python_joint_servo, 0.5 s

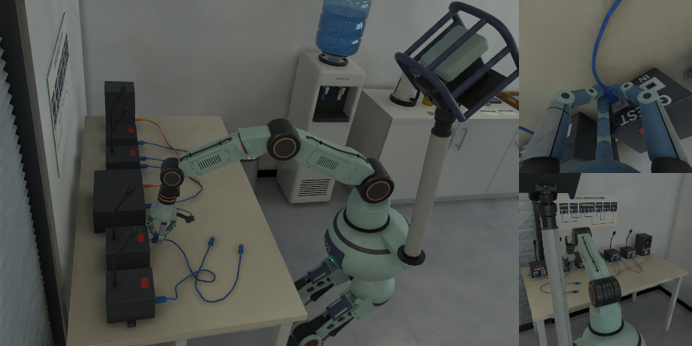R joints 8 51 58 6 54 -34, 658 -86 800, 14 4 -99, 91 39 14, 11, tips 0 -12 145, 15 10 147, -11 2 144. Torso joints 190. Base. Camera 833 1036 1821, -34 -77 -54, -94 31 14
arm.servo_j([0.146, 0.884, 1.005, 0.103, 0.940, -0.598])
arm.gripper.move(0.011)
arm.move_thumb(0.000, -0.012, 0.145)
arm.move_index(0.015, 0.010, 0.147)
arm.move_middle(-0.011, 0.002, 0.144)
torso.move(0.190)
base.move(0.000, 0.000, 0.000)

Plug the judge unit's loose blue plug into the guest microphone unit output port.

arm.servo_j([0.150, 0.787, 1.246, 0.181, 0.617, -0.685])
arm.gripper.move(0.000)
arm.move_thumb(0.000, -0.001, 0.139)
arm.move_index(-0.004, -0.002, 0.135)
arm.move_middle(0.003, -0.002, 0.136)
